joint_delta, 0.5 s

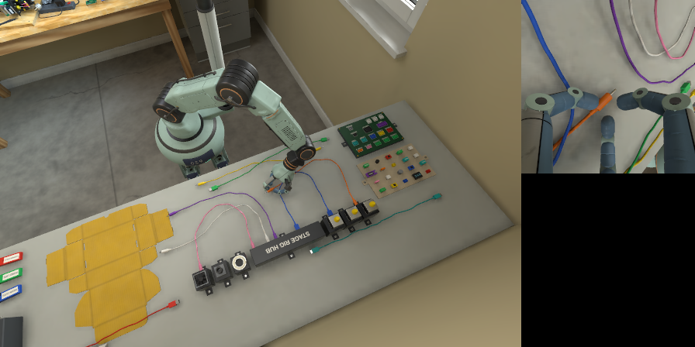R joints -48 45 97 143 -64 35, 355 245 19, 9 -59 -80, -79 -53 30, 26, tips 0 -21 133, 18 10 132, -18 10 133. Torso joints 282. Base. Camera 742 89 1019, -42 13 -90, 38 92 -4

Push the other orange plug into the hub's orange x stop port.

R506507508489515504498t500503500i498499500m502499500 B500500500
